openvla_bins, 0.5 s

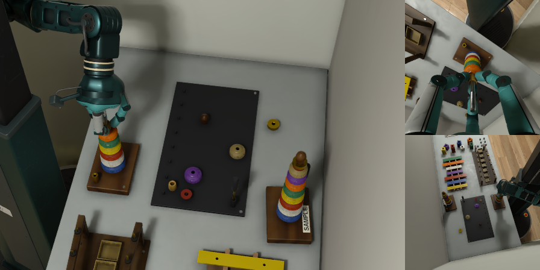R -206 -24 1449, -1 59 81, 12 -80 59, 13, tips 0 -15 152, 13 7 152, -13 7 152. Base. Camera 1332, 1 -59 -81

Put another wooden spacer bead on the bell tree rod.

128 127 126 128 128 128 28 128 121 131 137 133 132 119 132 132 128 128 128
